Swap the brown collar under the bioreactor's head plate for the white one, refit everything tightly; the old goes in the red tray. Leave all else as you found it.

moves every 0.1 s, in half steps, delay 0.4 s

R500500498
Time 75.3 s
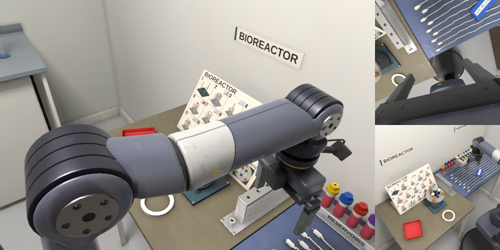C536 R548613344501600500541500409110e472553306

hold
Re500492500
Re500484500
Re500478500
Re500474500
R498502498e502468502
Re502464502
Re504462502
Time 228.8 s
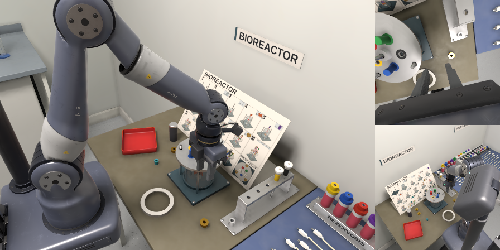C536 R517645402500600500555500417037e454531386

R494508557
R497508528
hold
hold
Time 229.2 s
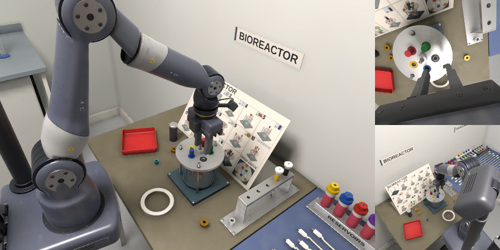C536 R515641421500600500555500417037e455532391

hold
hold
hold
hold
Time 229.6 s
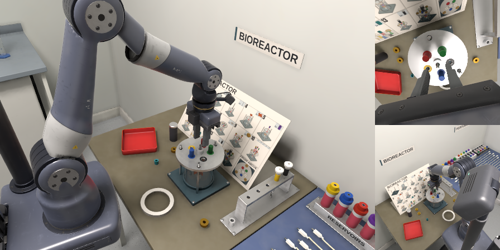C536 R515642429500600500555500417037e456534395

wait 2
R500518498
R500538498
R500544498
R498538498
R498528498
R498518498
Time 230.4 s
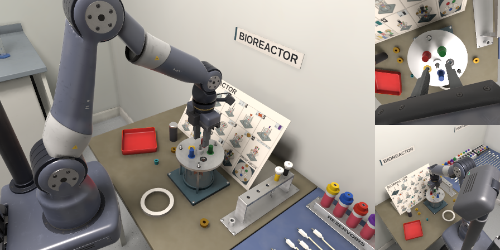C536 R515643429500600500555500417037e457534395

R500508498
hold
hold
R500498498500498498463
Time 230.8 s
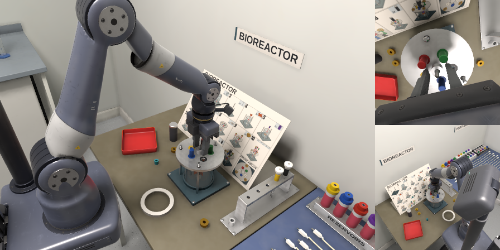C536 R515653429500600500555500417037e462537398

hold
R498498498500500500500
hold
hold
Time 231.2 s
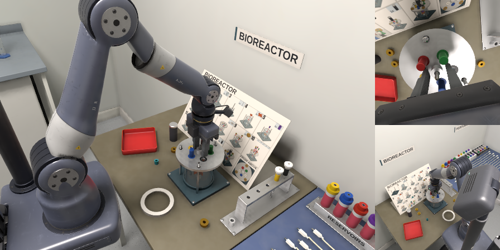C536 R515653428500600500556500417037e462537398

hold
hold
hold
R500488500
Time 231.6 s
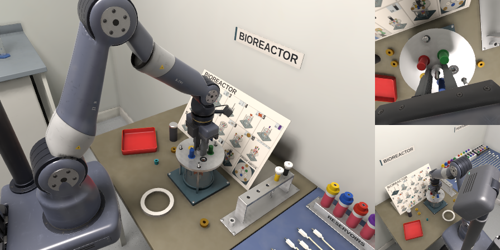C536 R515653428500600500556500417025e462537398

R500472500
R500444498
R500416498
R500398498
R500394500
R500400500500502500500
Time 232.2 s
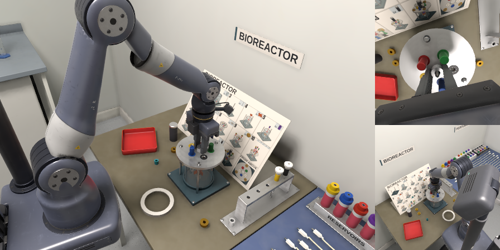C536 R515649429500600500556500417025e461536397

R506410495500508500500
R527442475500530500500
R553472452500554500500
R569492436500566500500
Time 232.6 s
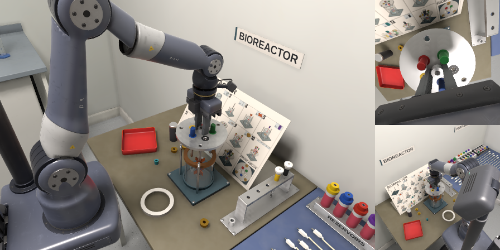C536 R515626428500600500555500417025e449530390

R576500429500570498500
R578508429500570498500
R576516429500568500500
R576524429500568500500
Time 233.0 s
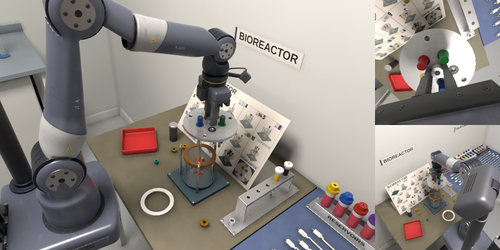C536 R524618420500600500524500403025e452531388

R573534431500566498500
R567550438498568498500
R554560447498568500500
R536564466500568500500
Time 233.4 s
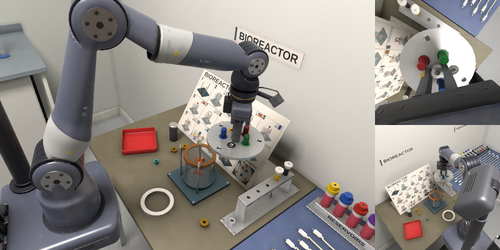C536 R539621406499600500478500402025e461534386

R518556482500562498500
R503530494500538498500
R498506498
R498496500500502500500
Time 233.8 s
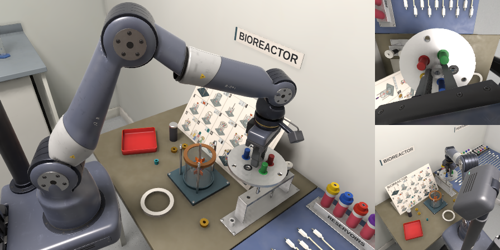C536 R553635393499600500428500431025e477543383

hold
hold
hold
hold
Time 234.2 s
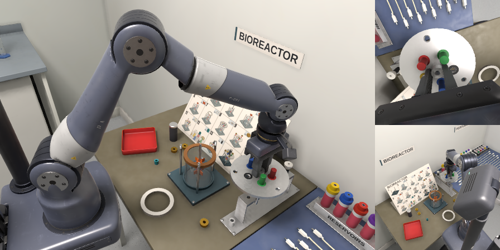C536 R554639392500600500417500444025e479544383

R496494500
hold
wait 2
R498506500
R496520500500498500500
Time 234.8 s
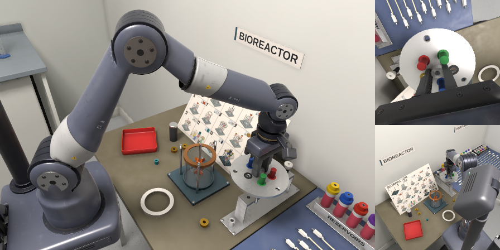C536 R554639392500600500417500444025e479544383

R496538498
R498550498
R498554498
R498552498
R498548498
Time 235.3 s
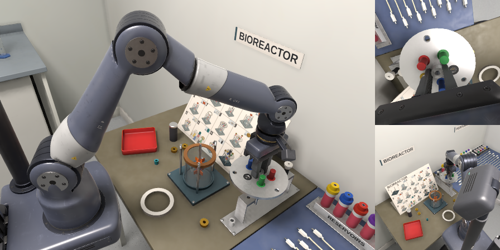C536 R554642392500600500417500444025e480545383

R498542498
R496530500
R496516500
hold
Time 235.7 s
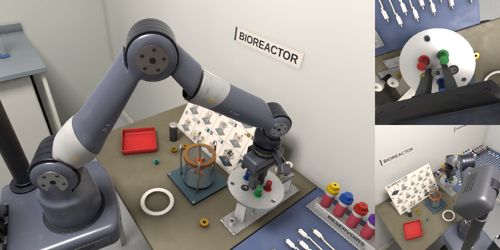C536 R554654392500600500417500444025e484549384

hold
R498498498
hold
hold
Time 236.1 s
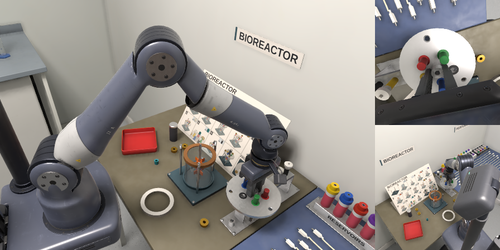C536 R554661393500600500417500444025e487551384

hold
R498498498500500500512
hold
hold
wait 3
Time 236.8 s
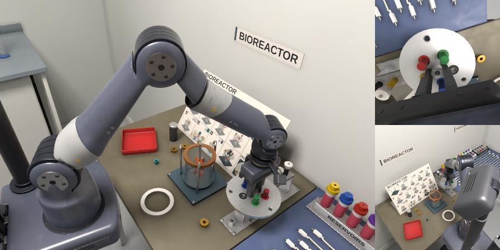C536 R554661392500600500417500444025e487551384

R500466500
R498434502500496500500
R485420512500474500500
R469424526500452500491
R451436546500440500500
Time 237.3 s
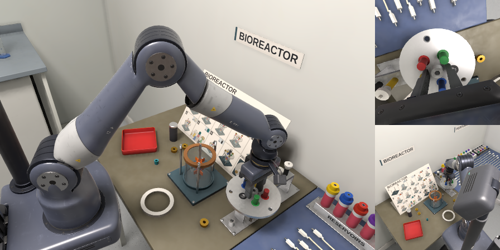C536 R554661392500600500417500444037e487551384

R433448564500436500500
R424464571500438500500
R422476575500438500500
R420486578500436502500
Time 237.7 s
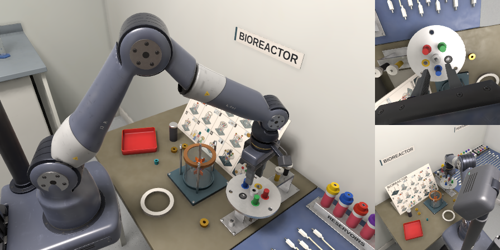C536 R550644397500600500433500425028e476542385

R418492578500436502500
R420498576502438502500
R422506573502438500500
R422518573502436500500
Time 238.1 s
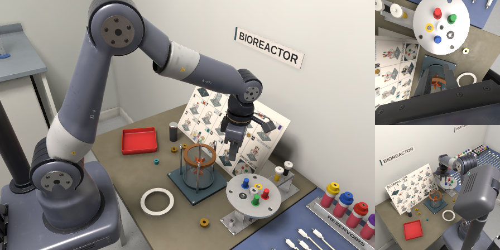C536 R536638411501600500469500405028e466537389

R429528566500440502500
R453538544500448502500
R476542521502460500500
R491528505502480500500
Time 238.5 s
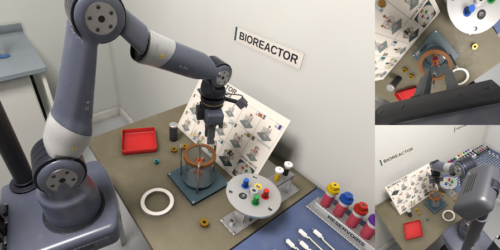C536 R517638430501600500523500403028e455533395

hold
R500498498500500502500
hold
R500500498500500500500
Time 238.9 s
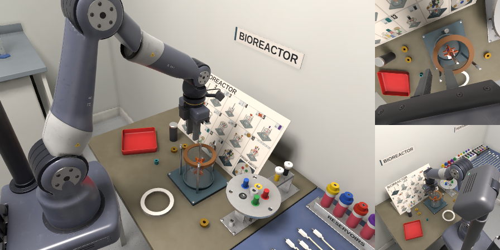C536 R508645438501600500554500416028e455534399

hold
R500502498
R500518500
R500538498
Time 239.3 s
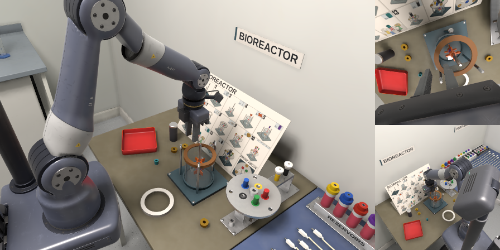C536 R508646439500600500556500417028e456535399

R500544498
R500540498
R500528498
R500518498
